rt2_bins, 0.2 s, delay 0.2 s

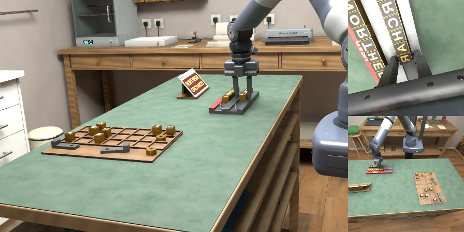R 485 -343 897, 0 -10 -100, -100 -8 1, 33. Base. Camera 13 1096 1243, 45 -86 -26, -89 -45 -6

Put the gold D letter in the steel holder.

0 129 130 139 128 128 128 178 128 128 128
